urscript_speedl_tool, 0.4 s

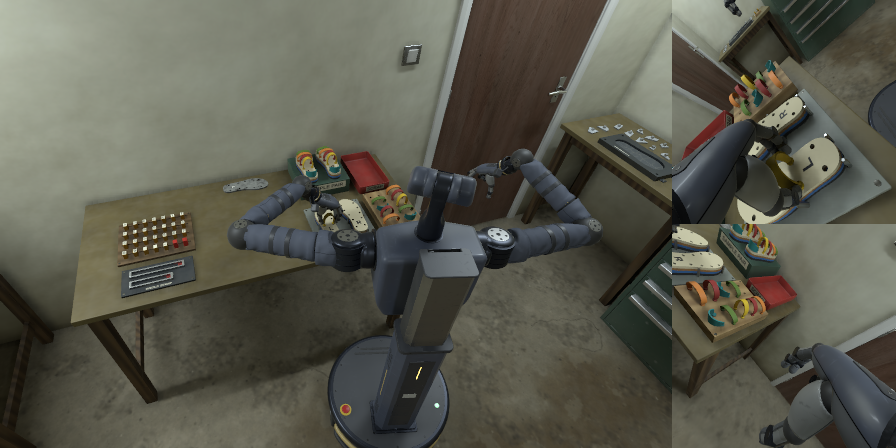R 598 974 1211, 0 100 0, -62 0 78, 82, tips 15 -2 124, 24 95 125, 6 95 125, -10 41 66, -21 39 59. L 15 1102 1144, 0 100 3, -95 1 -32, 42, tips 15 -18 124, 24 -75 125, 6 -75 125, -10 -42 56, -22 -42 51. Base. Camera 1143, 3 70 71, 100 -4 0

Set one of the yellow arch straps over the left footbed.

speedl(in_tool([0.000, 0.000, 0.000, 0.00, 0.00, 0.00]), a=5) # right
rq_move(38) # right
set_thumb([0.000, 0.000, 0.000]) # right
set_index([0.000, 0.000, 0.000]) # right
set_middle([0.000, 0.000, 0.000]) # right
set_ring([0.000, 0.000, 0.000]) # right
set_little([0.000, 0.000, 0.000]) # right
speedl(in_tool([0.000, 0.000, 0.004, 0.00, 0.00, 0.00]), a=5) # left
rq_move(134) # left
set_thumb([-0.001, 0.033, 0.004]) # left
set_index([0.004, -0.022, 0.002]) # left
set_middle([0.000, -0.022, 0.003]) # left
set_ring([0.000, 0.000, 0.000]) # left
set_little([0.000, 0.000, 0.000]) # left
set_base([0.000, 0.000, 0.000])
